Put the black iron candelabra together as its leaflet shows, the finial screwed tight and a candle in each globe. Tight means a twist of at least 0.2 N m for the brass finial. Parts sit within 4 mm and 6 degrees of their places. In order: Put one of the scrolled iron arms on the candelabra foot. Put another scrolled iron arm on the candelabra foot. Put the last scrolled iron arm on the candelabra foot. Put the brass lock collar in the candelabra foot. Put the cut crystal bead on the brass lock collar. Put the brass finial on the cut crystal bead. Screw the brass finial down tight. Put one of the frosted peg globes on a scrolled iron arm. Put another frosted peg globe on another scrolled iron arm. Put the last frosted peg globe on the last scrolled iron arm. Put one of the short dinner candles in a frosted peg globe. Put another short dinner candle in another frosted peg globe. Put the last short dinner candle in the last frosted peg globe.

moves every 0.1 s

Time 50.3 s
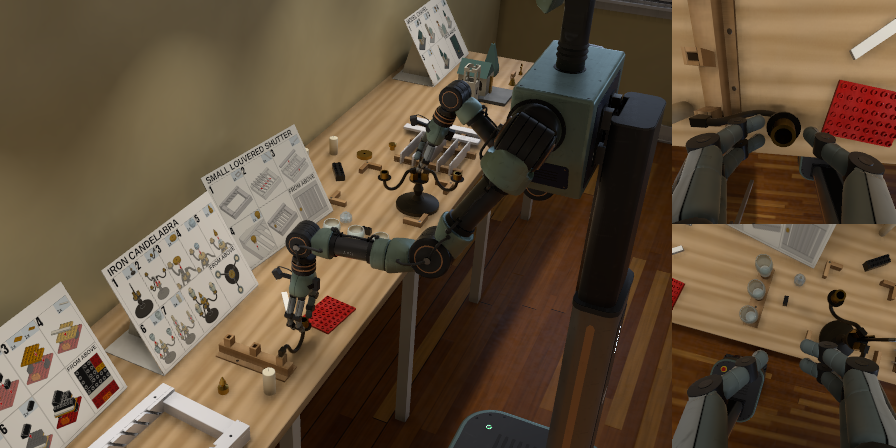C532 R551782783468594514515490598034t500474646i512526647m488525646e627771741 L471830667497600496545505589042t500530646i512471647m488471647e546761641

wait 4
L502498500
hold
hold
hold
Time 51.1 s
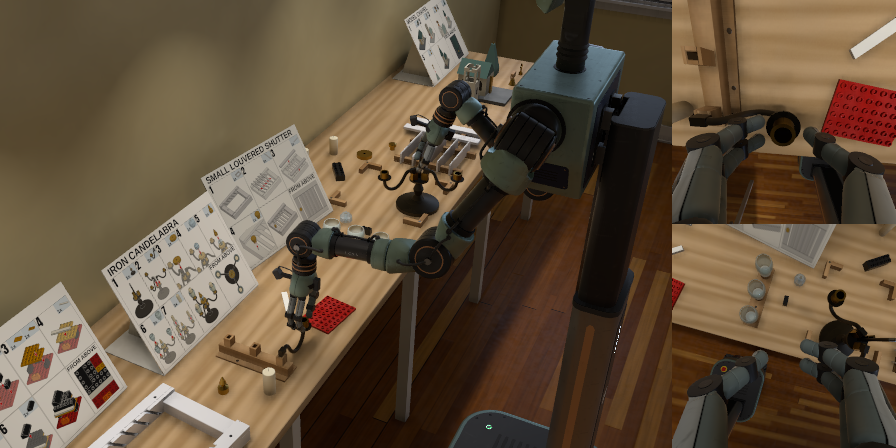C532 R551782783468594514515490598034t500474646i512526647m488525646e627771741 L471830667497600496545505589042t500530646i512471647m488471647e546761640

Lt500495500i500505500m500505500
hold
Lt500495500i500505500m500505500
Lt500495500i500505500m500505500
Lt500495500i500505500m500505500
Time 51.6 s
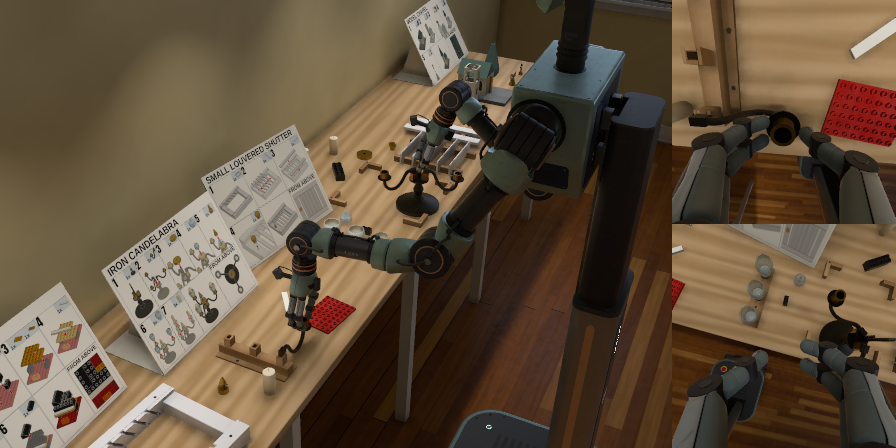C532 R551782783468594514515490598034t500474646i512526647m488525646e627771741 L471830667497600496545505589031t500524646i512477647m488477647e546761640

Lt500495500i500505500m500505500
Lt500495500i500505500m500505500
Lt500495500i500505500m500505500
Lt500500499i500505500m500505500
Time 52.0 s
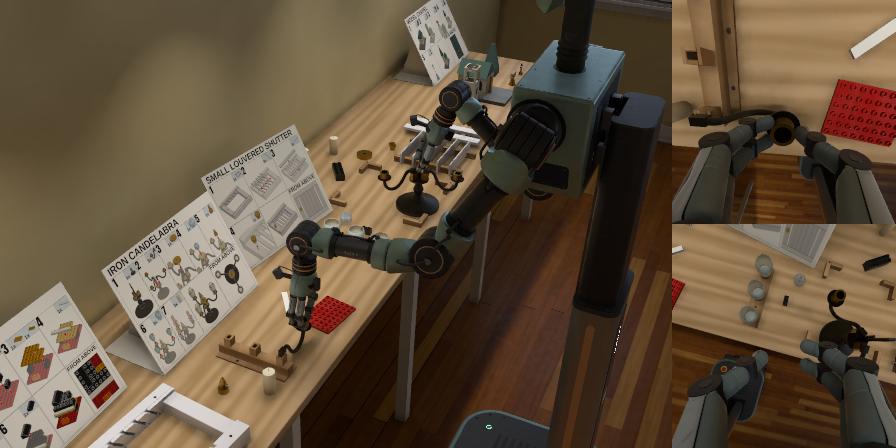C532 R551782783468594514515490598034t500474646i512526647m488525646e627771741 L471830667497600496545505589021t500520646i512482647m488482647e546761640

Lt500497499i500503499m500502499
Lt500487495i500510496m500509496
Lt500477490i500516493m500515493
L502497500499500500500t500473487i500519492m500518492
L502492499497500502500
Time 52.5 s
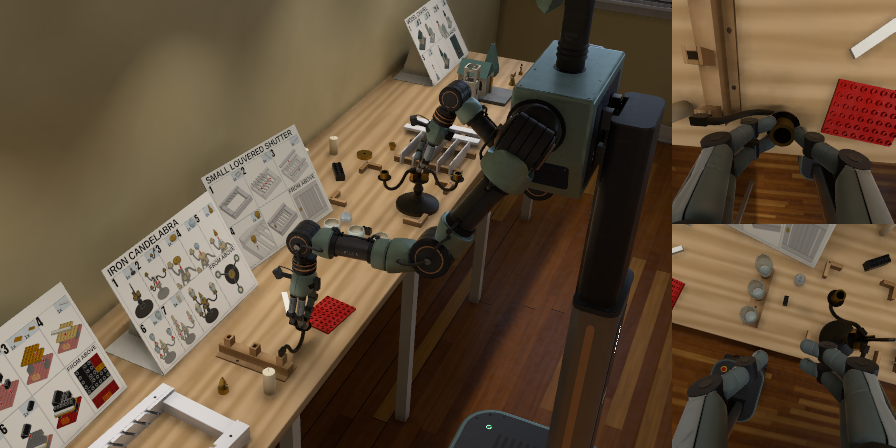C532 R551782783468594514515490598034t500474646i512526647m488525646e627771741 L471830667497600495545506589016t500517645i512484646m488484646e546761641

L501486499496500502500m500518493
L501482500497500502500t500476489i500519492
L501476500t500477489m500519492
L502470499
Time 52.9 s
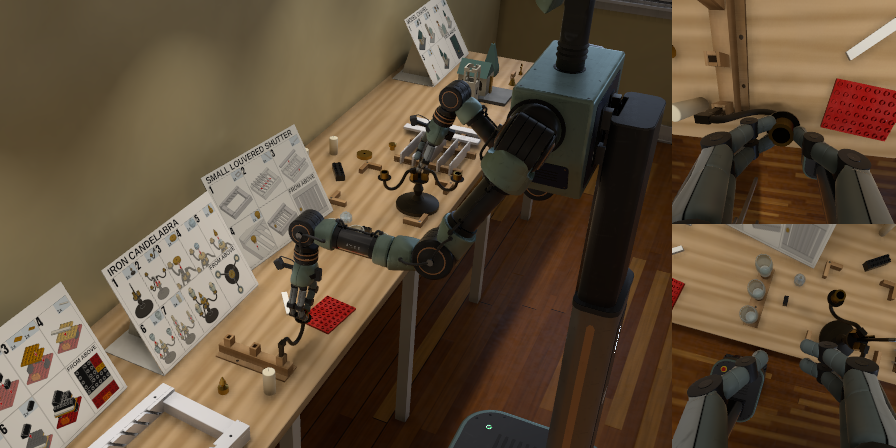C532 R551782783468594514515490598034t500474646i512526647m488525646e627771741 L471822667495600492545510589016t500517644i512483647m488483646e548762641

L507465498501496501500
L520463496503487504500
L532463495505479507500
L539463493507474508500
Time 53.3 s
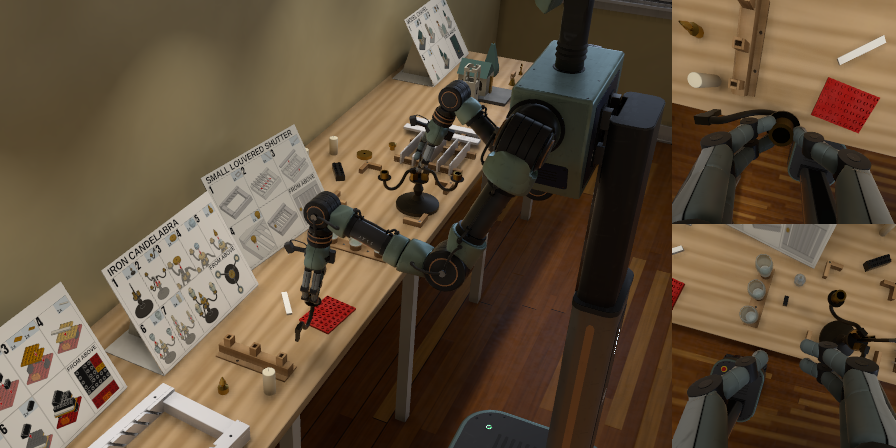C532 R551782783468594514515490598034t500474646i512526647m488525646e627771741 L480808665489599496525507597016t500517644i512483647m488483646e554765634

L541464493508472508500
L541465492509472508500
L540466493510472507500
L540465493511472506500
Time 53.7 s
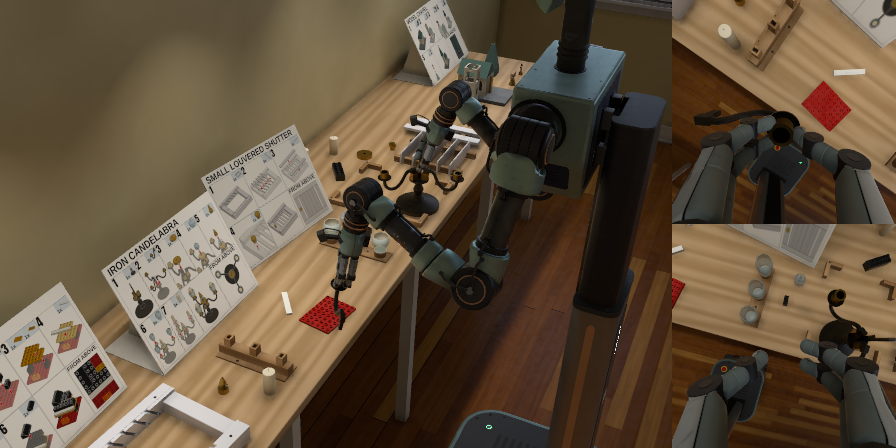C532 R551782783468594514515490598034t500474646i512526647m488525646e627771741 L495794662478598503486494599016t500517644i512483647m488484646e567768620

L538467493511473505500
L533472494509477504500
L525479496507483503500
L516486498505489502500
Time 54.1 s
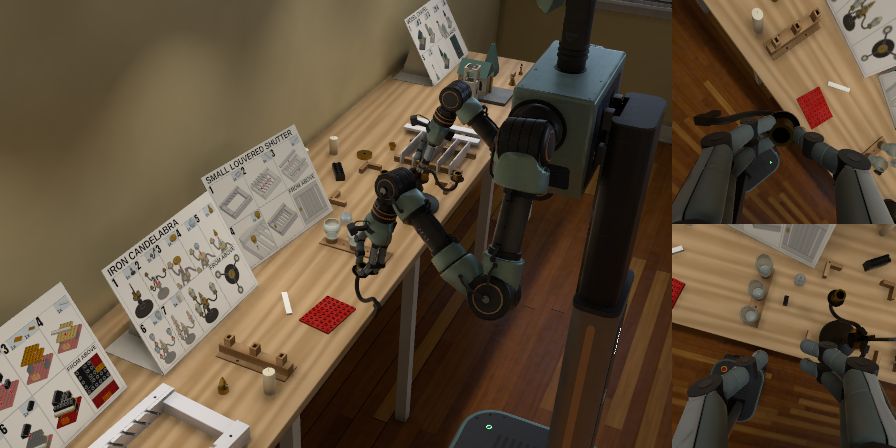C532 R551782783468594514515490598034t500474646i512526647m488525646e627771741 L506784660471596507460482590016t500517644i512483647m488484646e574766609

L509492499503494501500t500478490i500521491
L504496499
hold
hold
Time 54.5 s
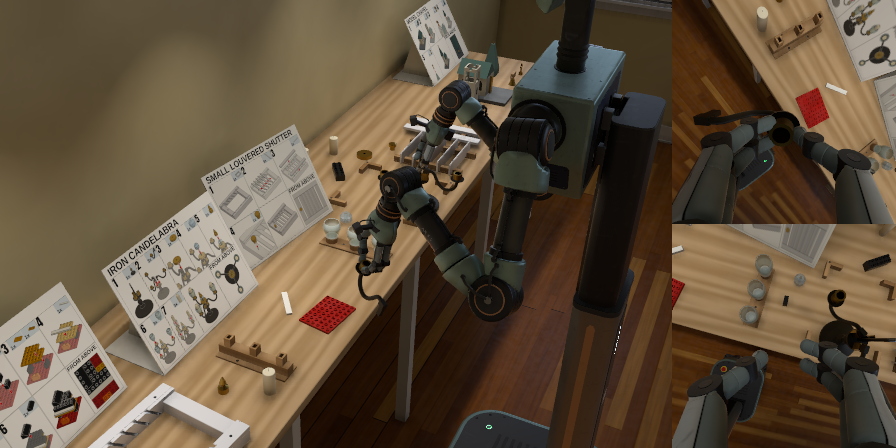C532 R551782783468594514515490598034t500474646i512526647m488525646e627771741 L508782660470595508456479587016t500517644i512483647m488484646e575765606

hold
B501497499
B504489495
B509479490
L502498504 B513469486
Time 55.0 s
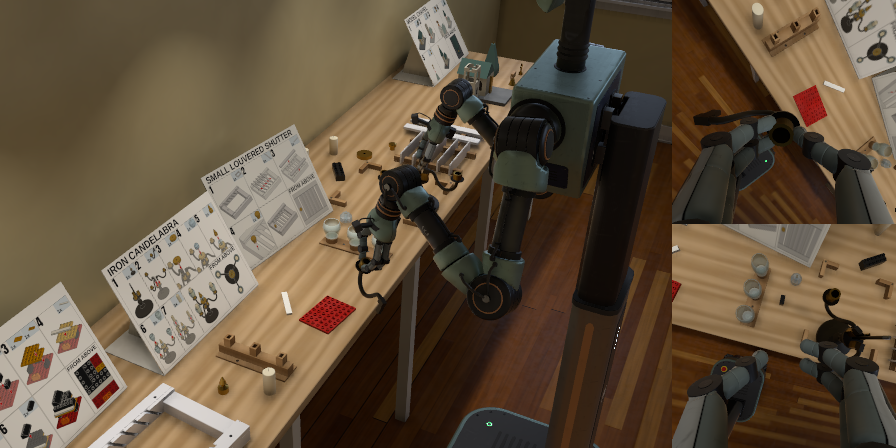C532 R552781785468594515515490598034t500474646i512526647m488525646e628771745 L508782663470595509457478587016t500517644i512483647m488484646e574765611

B517460482
B520451478
B522445474
B524439472
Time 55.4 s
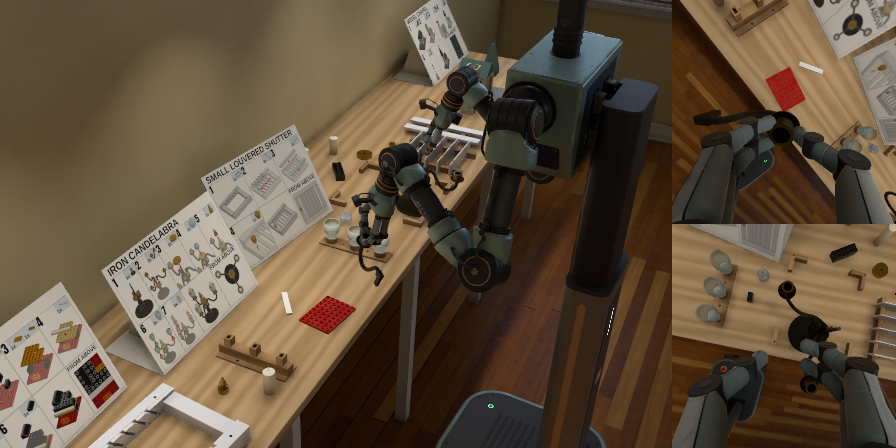C532 R559782809469594516521490597034t500474646i512526647m488525646e634771766 L509782689471595510461479590016t500517644i512483647m488484646e572765635

B525436471
B526434470
B526432468
B525435470
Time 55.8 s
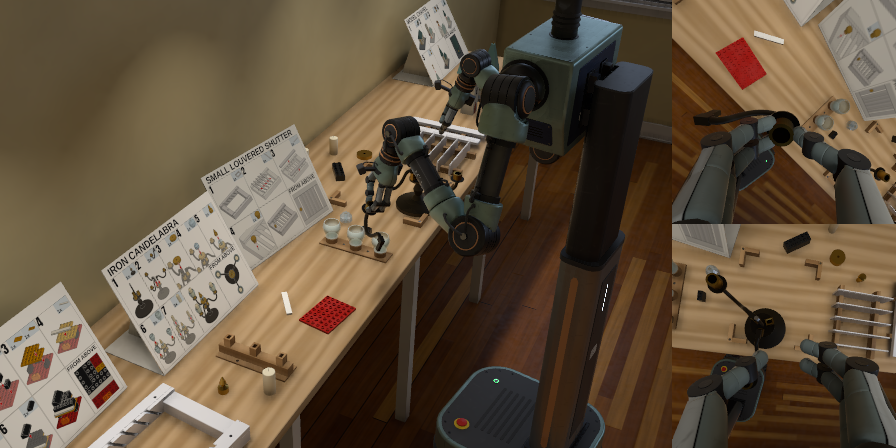C532 R576782847470594519530490595034t500474646i512526647m488525646e644771793 L515782732472595513470479593016t500517644i512483647m488484646e572765668

B524437471
B523442473
B521448476
B518457480
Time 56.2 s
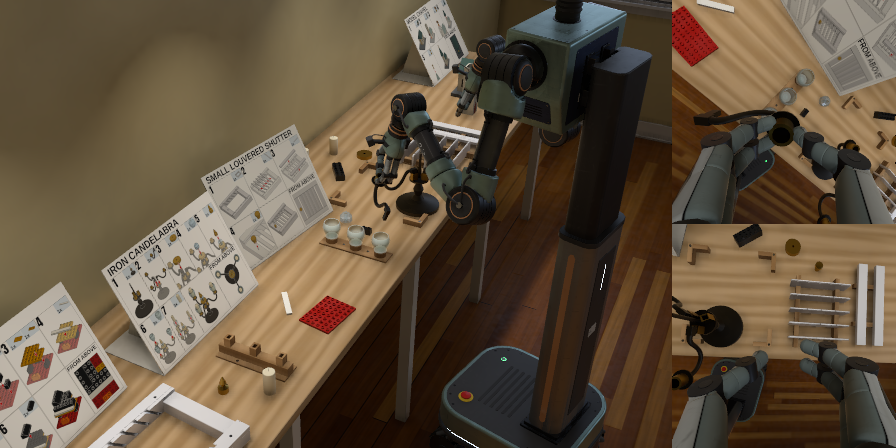C532 R590782874472594521537490593034t500474646i512526647m488525646e656771817 L521782764473595514477479595016t500517644i512483647m488484646e574765698

B514465484
B511474488
B506484493
B504492496
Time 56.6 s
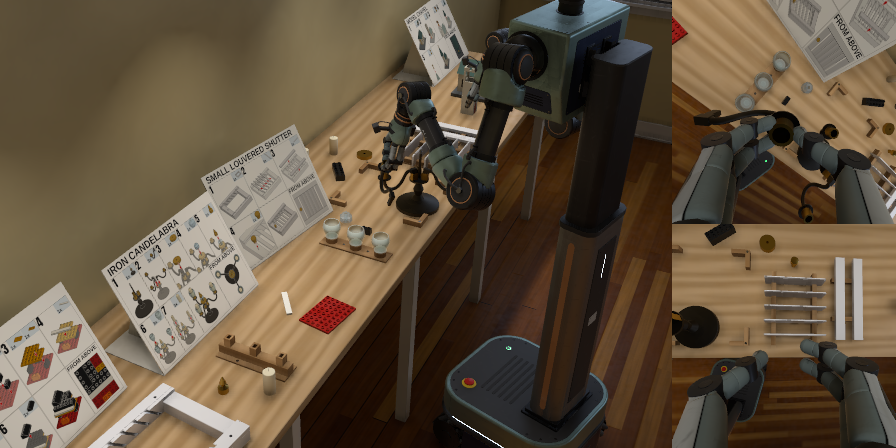C532 R601782891472594522541491591034t500474646i512526647m488525646e662771829 L527782784473595515481479596016t500517644i512483647m488484646e575765713

B507491495
B516482489
B527469482
B535459477
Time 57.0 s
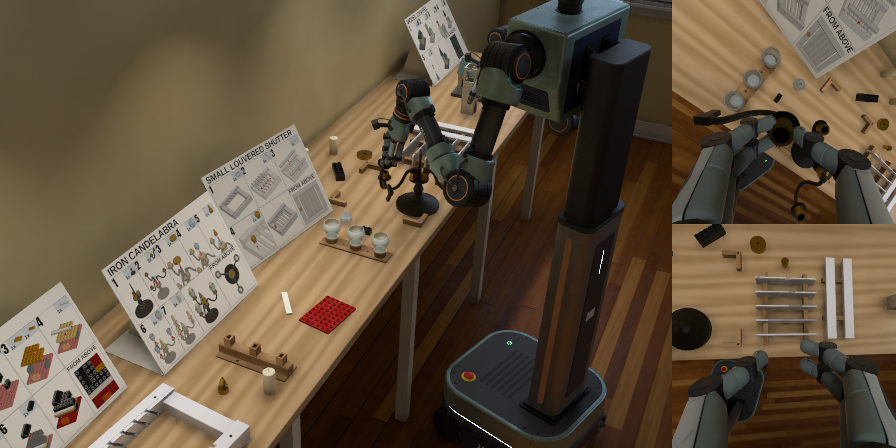C532 R604780897474593524543489589034t500474646i512526647m488525646e664771838 L527782793474595518484478596016t500517644i512483647m488484646e574765724

B539454475
B539453474
B536457476
B528467481
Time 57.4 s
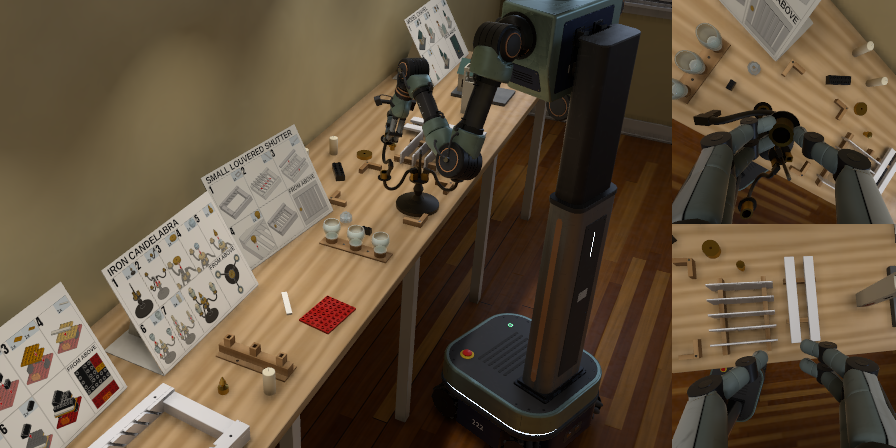C532 R615783929475594524550491586034t500474646i512526647m488525646e670771861 L531782831475595518491479597016t500517644i512483647m488484646e573765754

B519478487
B509489493
B507493495
B514487491
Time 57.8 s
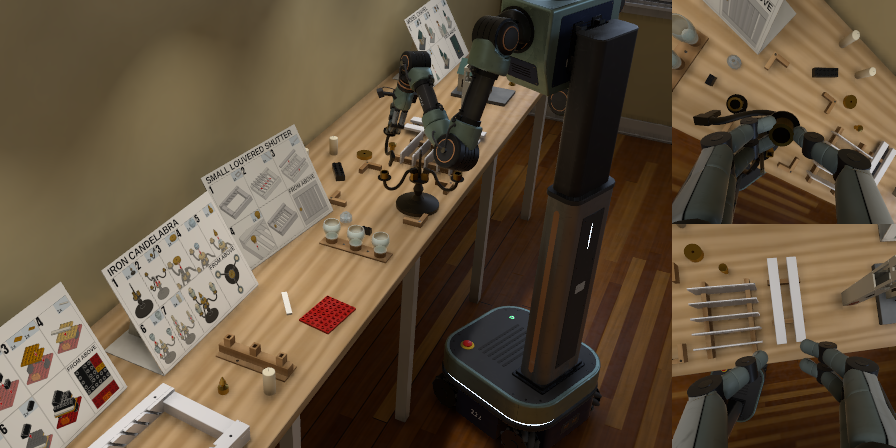C532 R620782937475594525552491585034t500474646i512526647m488525646e673771868 L533782840476595519493479598016t500517644i512483647m488484646e572764764

B527476485
Lt500479491i500521490m500520491 B537467479
B543461475
B545459474
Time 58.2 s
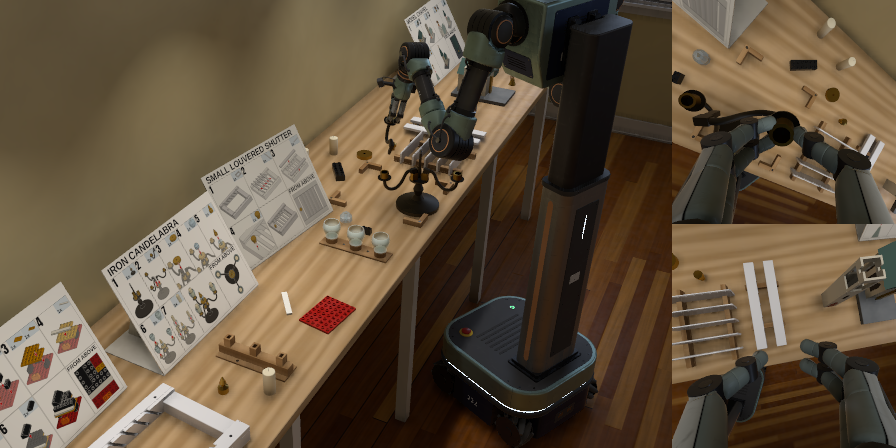C532 R627782956477594527557490582034t500474646i512526647m488525646e678771886 L535782865477595521499478598016t500517645i512484646m488484646e571765788

B543461475
B536467479
B526476484
B515487491
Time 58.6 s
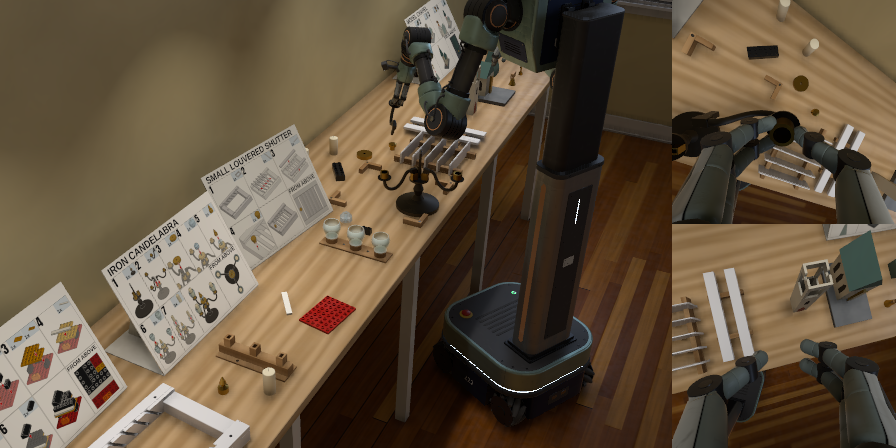C532 R637782979479594528561491578034t500474646i512526647m488525646e683771904 L540782894478595521505479598016t500518645i512484646m488484646e570765812

hold
hold
hold
hold
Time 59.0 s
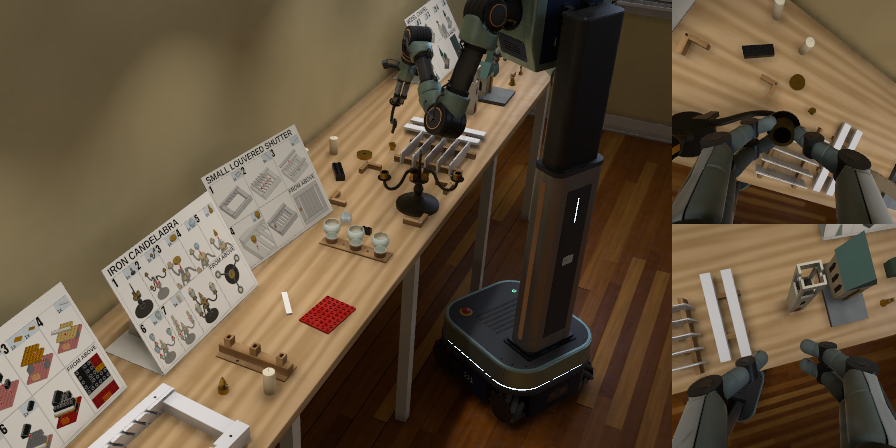C532 R638781979479593529562490578034t500474646i512526647m488525646e683771905 L540782894478595522505479598016t500518645i512484646m488484646e570765814

hold
hold
hold
hold
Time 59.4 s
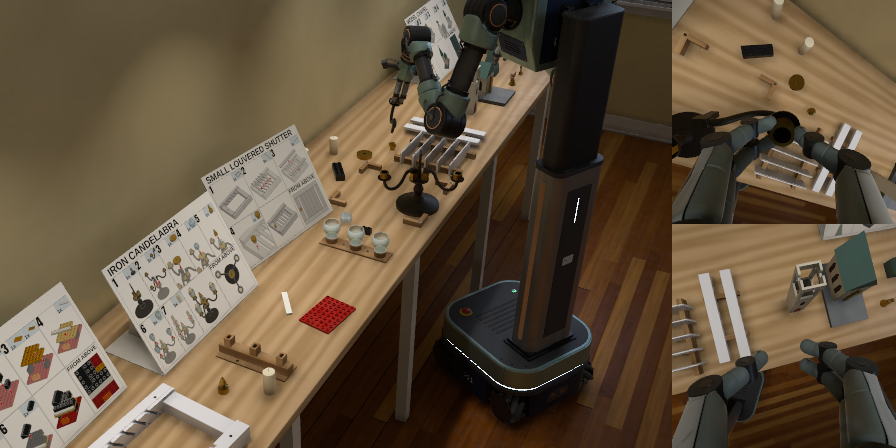C532 R638782981479594528562490578034t500474646i512526647m488525646e683771906 L540782895478595522505479598016t500518645i512484646m488484646e570765815

hold
hold
L509507490496500498500
L517516480492500495500
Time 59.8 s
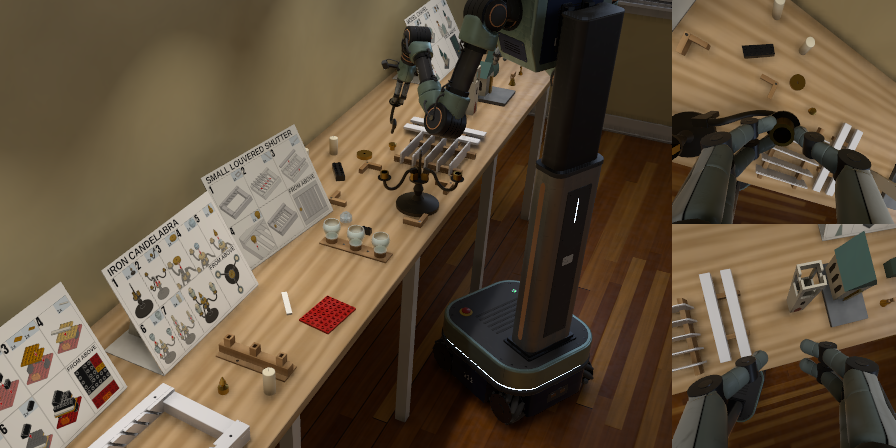C532 R638782980479594529562490578034t500474646i512526647m488525646e683771906 L541783894479596520505480598016t500518645i512484646m488484646e571765814

L525524471489500492500
L528527466488501491500
L530529464487501490500
L528528465488500491500
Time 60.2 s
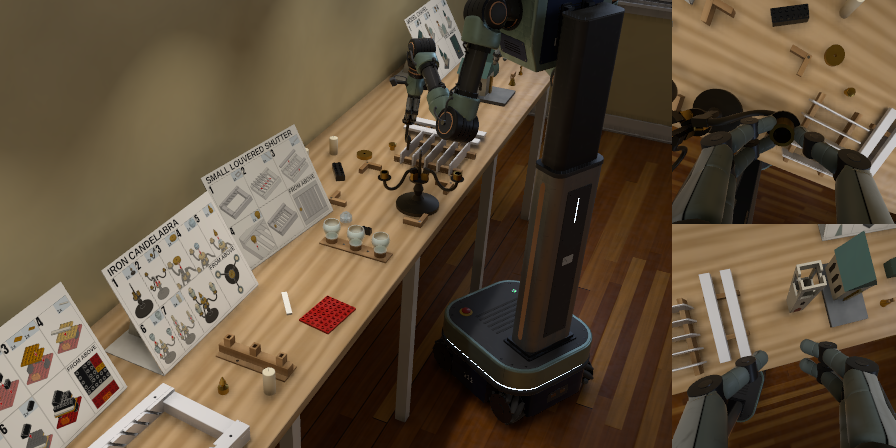C532 R638782980479594528562490578034t500474646i512526647m488525646e683771906 L552795880491600504505496600016t500518645i512484646m488485646e580765807

L520523473491500493500
L511518479495500496500
L504511487
L501506491499500500500
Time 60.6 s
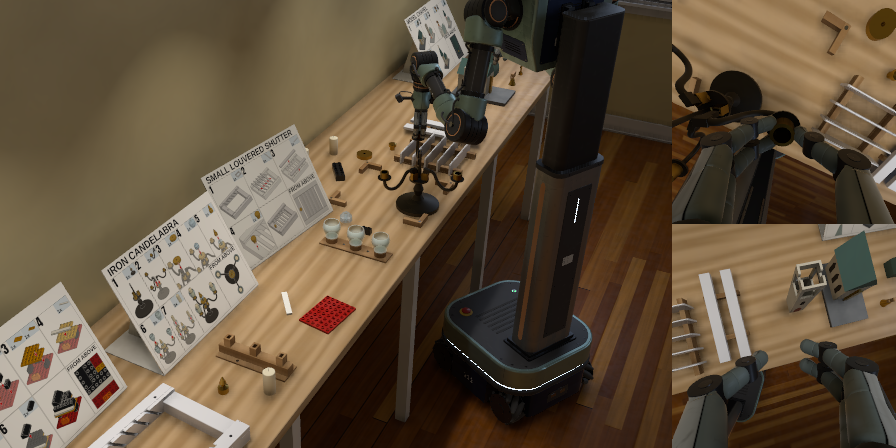C532 R638782980479594528562490578034t500474646i512526647m488525646e683771906 L557803871498600496504504600016t500518645i512484646m488485646e583762800

hold
hold
hold
L501500500
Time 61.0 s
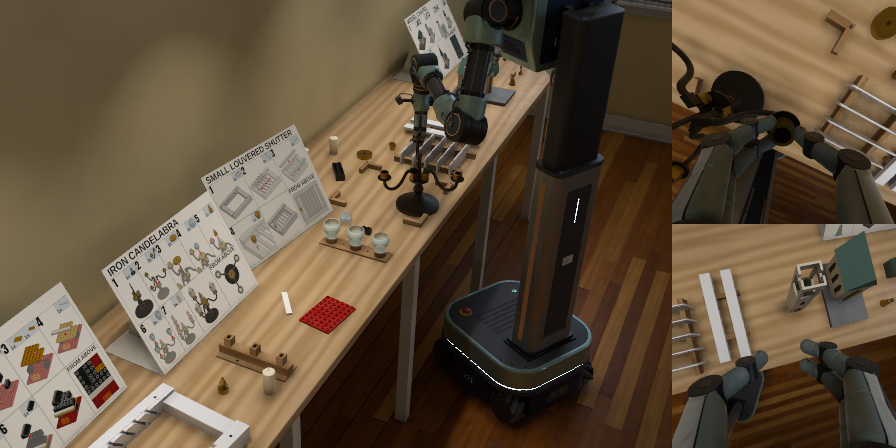C532 R638782980479594529562490578034t500474646i512526647m488525646e683771906 L557804870498600496504504600016t500518645i512484646m488485646e583762799

L501502500500500499500
L501503500
L501503500
L502504500
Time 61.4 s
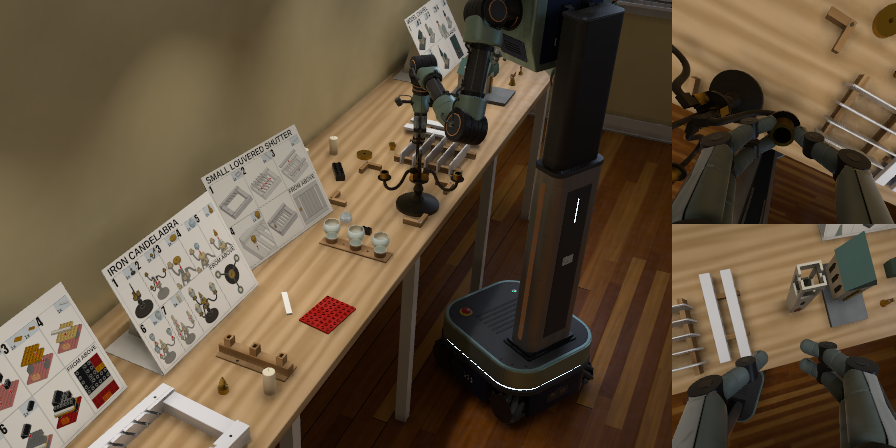C532 R638782980479594528562490578034t500474646i512526647m488525646e683771906 L557805871499600496504504600016t500518645i512484646m488485646e584762799

L502505500
L501506500
L501506500t500477490m500518493
L501506499
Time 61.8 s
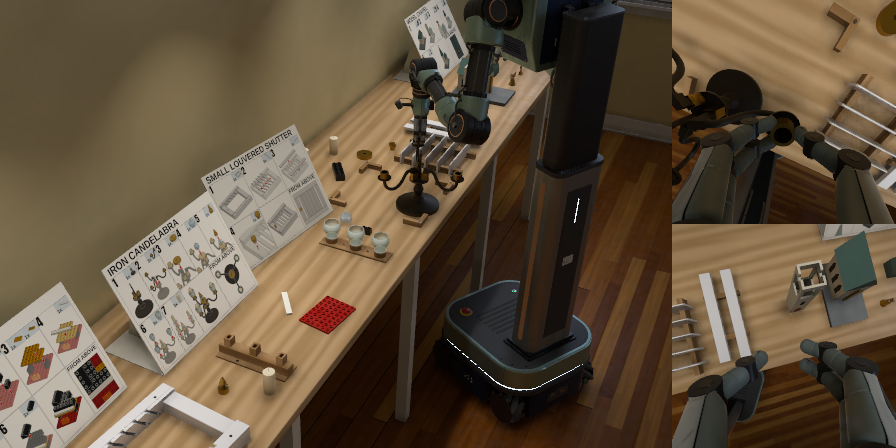C532 R638782980479594528562490578034t500474646i512526647m488525646e683771906 L557808871499600495504505600016t500518645i512484646m488485646e586763800

L501506498
L501506498
L501505499
hold
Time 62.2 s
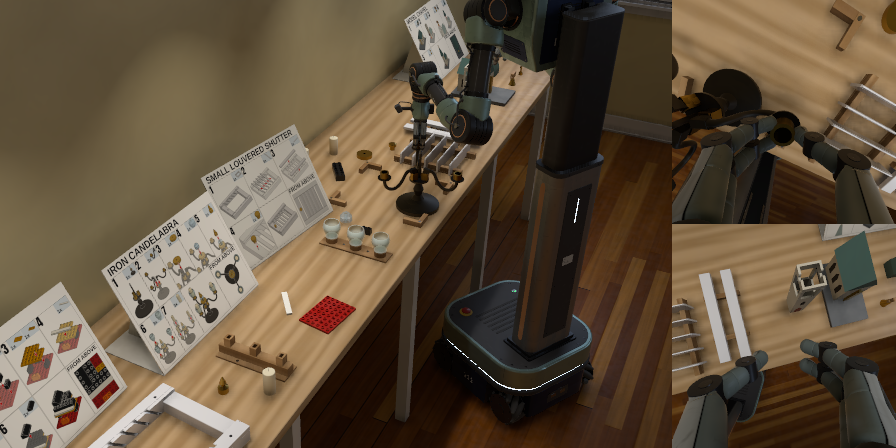C532 R638782980479594528562490578034t500474646i512526647m488525646e683771906 L557811870499600496504504600016t500518645i512484646m488485646e587763800

L501500499
hold
hold
hold
Lt500488495i500510496m500509496
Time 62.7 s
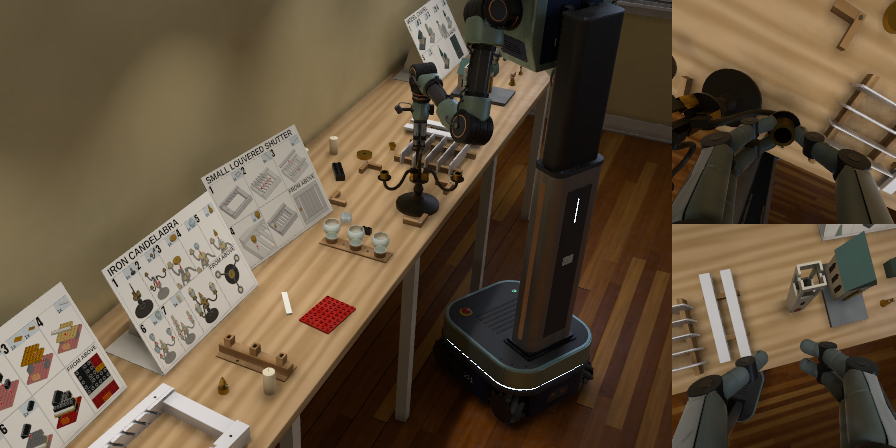C532 R638782980479594529562490578034t500474646i512526647m488525646e683771906 L557811870499600496504504600016t500518645i512484646m488485646e587763799

Lt500499500i500501500m500501500
Lt500502500i500499500m500499500
Lt500503500i500498500m500498500
Lt500503500i500497500m500496500
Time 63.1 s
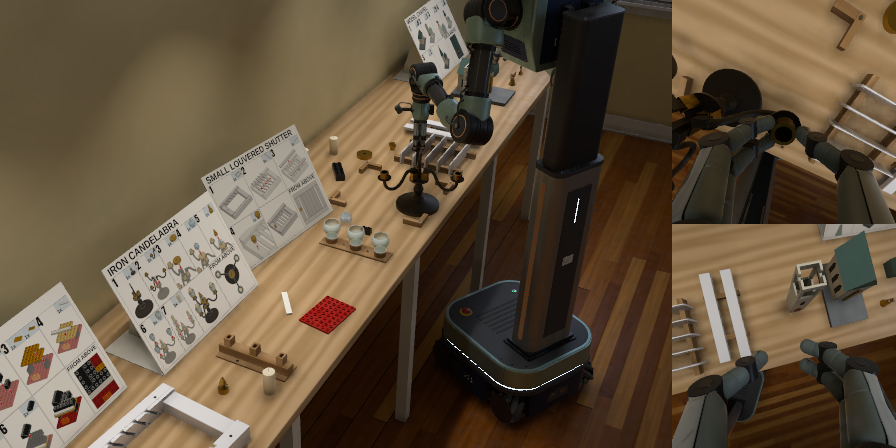C532 R638782980479594528562490578034t500474646i512526647m488525646e683771906 L557811870499600496504504600022t500522646i512482646m488483646e587763799

Lt500506500i500493500m500492500
Li500493500m500492500
hold
hold
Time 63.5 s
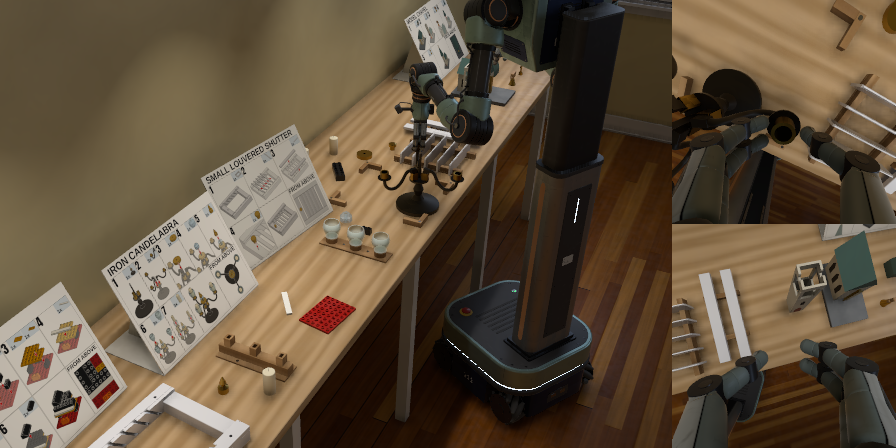C532 R638782980479594528562490578034t500474646i512526647m488525646e683771906 L557811870499600496505504600034t500527646i512475646m488476646e587763799

hold
L501494499502500502500
L501483499505500506500
L498473503509501509500
L492467511512504511500
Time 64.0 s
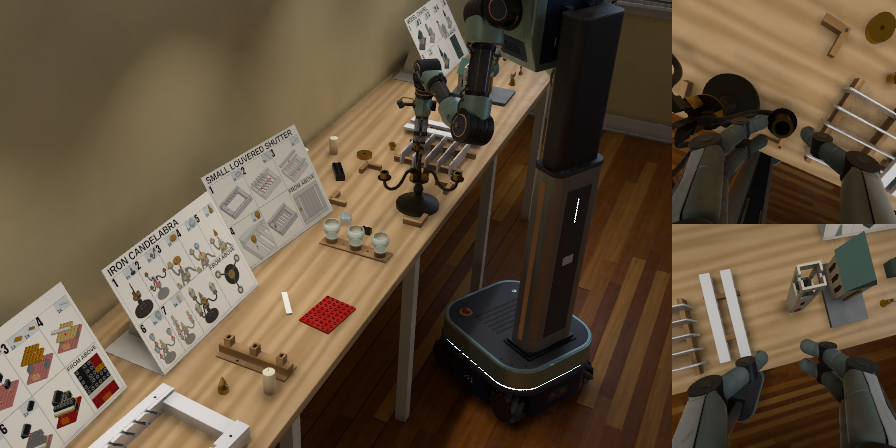C532 R638782980479594528562490578034t500474646i512526647m488525646e683771906 L557807870494600500504500600035t500527646i512474646m488474646e587760795

L484475521511508510500
L476491531508510508500
L471510536504511504500
L471522537499512500500
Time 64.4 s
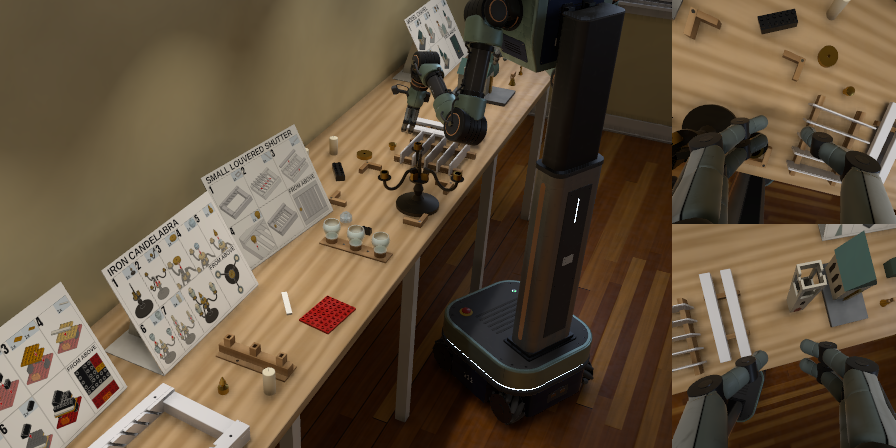C532 R638782980479594529562490578034t500474646i512526647m488525646e683771906 L549800880482597515516488598036t500527646i512474646m488474646e582762800

L473528535495512498500
L475529533494511498500
L475530533495511498500
L474530533496512497500
